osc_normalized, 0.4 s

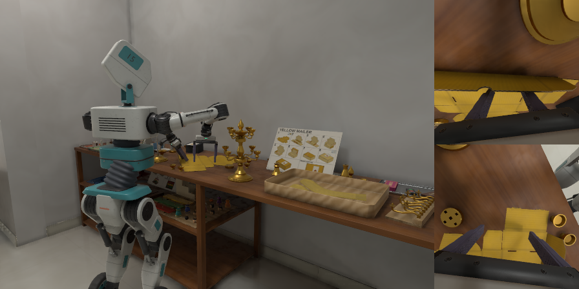R 456 -294 55, -2 5 -100, -46 89 6, 126. L 607 -70 19, 38 -35 -86, 69 73 0, 69. Base. Camera -1238 -995 483, 93 33 -17, 34 -94 0

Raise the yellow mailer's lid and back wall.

[0.443, -0.224, -0.012, -0.010, 0.000, -0.194, -0.97, 0.000, 0.000, 0.000, 0.000, 0.000, 0.000, -0.08, 0.000, 0.000, 0.000]
